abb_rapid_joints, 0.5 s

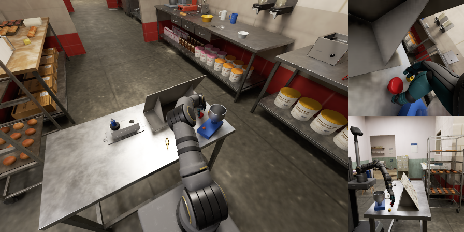R joints 10 68 -41 66 27 25 17, 540 -375 853, -7 -4 -100, 50 -86 0, 58, tips 13 4 105, 20 74 106, 5 74 105. Torso joints 577. Base. Head -28 46. Camera 11 120 1550, 61 -33 -72, -47 -88 0
MoveAbsJ [10.2,68.2,-41.3,66.3,27.4,24.8,17.4], vmax, fine, tool0;
g_MoveTo 57.7;
Set_thumb [12.6,4.1,104.7];
Set_index [19.8,74.4,105.9];
Set_middle [5.1,74.3,105.4];
Set_torso [577.4];
Set_base [0.0,0.0,0.0];
Set_head [-28.2,46.4];

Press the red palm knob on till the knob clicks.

MoveAbsJ [10.9,71.4,-40.6,64.6,27.7,23.4,18.5], vmax, fine, tool0;
g_MoveTo 53.3;
Set_thumb [12.7,5.8,104.7];
Set_index [19.8,72.1,105.1];
Set_middle [6.1,72.4,105.4];
Set_base [0.1,0.1,0.0];
